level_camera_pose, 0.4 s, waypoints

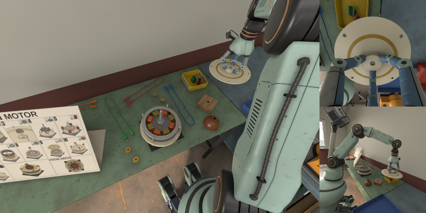R 348 433 538, -1 100 0, 100 1 -9, 37, tips 0 -26 146, 22 13 145, -23 13 146. Base. Head -25 55. Camera 623, 0 82 57, 100 0 0
R587608384499600500600501491037t500500500i500500500m500500500 B500500500 E500500

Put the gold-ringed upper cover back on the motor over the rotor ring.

R569601372499600500600501491022t500510496i487492494m514492494 E499500
